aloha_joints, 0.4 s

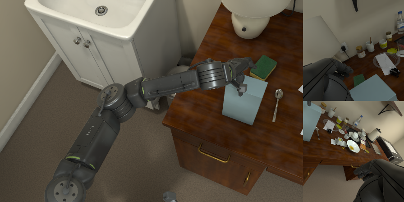R joints 140 8 -112 118 -88 66 -73, 408 51 307, 0 0 -100, 100 0 0, 81, tips 13 -10 103, 18 89 104, 3 90 105, -11 90 102, -24 88 86. L joints 66 54 -48 83 43 -73 68, 663 397 259, 30 -19 -93, -74 -66 -11, 81, tips 13 10 103, 18 -89 104, 3 -90 105, -11 -90 102, -24 -88 86. Torso joints 680. Camera 340 -27 1171, 2 46 -89, 94 -32 -14
[1.158, 0.943, -0.833, 1.452, 0.745, -1.280, 1.180, 1.00, 0.013, 0.010, 0.103, 0.018, -0.089, 0.104, 0.003, -0.090, 0.105, -0.011, -0.090, 0.102, -0.024, -0.088, 0.086, 2.436, 0.143, -1.959, 2.057, -1.537, 1.157, -1.276, 1.00, 0.013, -0.010, 0.103, 0.018, 0.089, 0.104, 0.003, 0.090, 0.105, -0.011, 0.090, 0.102, -0.024, 0.088, 0.086, 0.680]

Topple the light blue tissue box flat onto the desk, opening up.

[1.082, 0.948, -0.839, 1.458, 0.713, -1.212, 1.215, 0.94, 0.013, 0.004, 0.104, 0.018, -0.083, 0.105, 0.003, -0.083, 0.105, -0.010, -0.083, 0.102, -0.024, -0.085, 0.087, 2.436, 0.143, -1.960, 2.057, -1.537, 1.157, -1.276, 1.00, 0.013, -0.010, 0.103, 0.018, 0.089, 0.104, 0.003, 0.090, 0.105, -0.011, 0.090, 0.102, -0.024, 0.088, 0.086, 0.680]
